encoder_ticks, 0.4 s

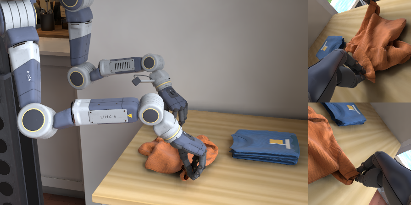R joints 42 35 -57 73 37 -57 -15, 581 -198 55, 0 0 -100, 91 42 0, 0, tips 13 45 125, 24 52 126, 3 45 124, -12 47 122, -28 49 110. L joints -5 4 -2 97 18 -68 -29, 458 100 50, 0 0 -100, -83 56 0, 0, tips 13 -40 124, 23 -50 126, 4 -53 125, -13 -47 121, -27 -48 109. Torso joints 640. Base. Camera 781 -1324 707, -24 90 -36, 97 26 -1
2520,2446,1395,2879,2474,1401,1880,0,13,45,125,24,52,126,3,45,124,-12,47,122,-28,49,110,1995,2092,2026,3156,2248,1275,1720,0,13,-40,124,23,-50,126,4,-53,125,-13,-47,121,-27,-48,109,640,0,0,2048

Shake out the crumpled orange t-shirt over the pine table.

2575,2436,1379,2990,2468,1326,1907,0,19,76,109,19,32,117,5,39,121,-12,47,122,-28,49,110,2027,2147,2047,3193,2304,1152,1641,0,19,-71,110,19,-32,117,4,-46,122,-13,-47,121,-27,-49,109,640,0,0,2048
